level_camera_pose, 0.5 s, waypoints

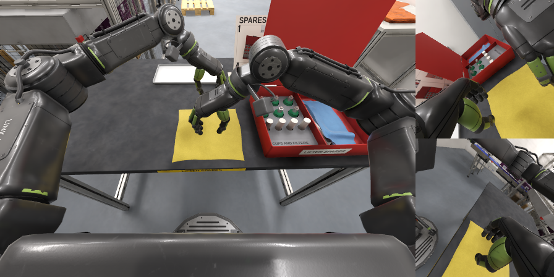R 6 341 267, 0 100 -1, -100 0 2, 39, tips 15 20 124, 21 74 125, 4 74 125, -13 74 122, -28 77 109. L 6 340 438, 0 100 0, -100 0 1, 40, tips 15 -20 124, 21 -74 125, 4 -74 125, -13 -75 122, -28 -76 109. Base. Head 0 55. Camera 470, 0 82 57, 100 0 0
R502585317500600499400500502039t500500500i500500500m500500500r500500500l500500500 L502585359500600500400500501040t500500500i500500500m500500500r500500500l500500500 B500500500 E500500

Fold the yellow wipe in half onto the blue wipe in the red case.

R500613316500600500400500501042t500499500i500501500m500501500r500502500l500501500 L500613359500600500400500500042t500502500i500499500m500499500r500499500l500499500 E501500
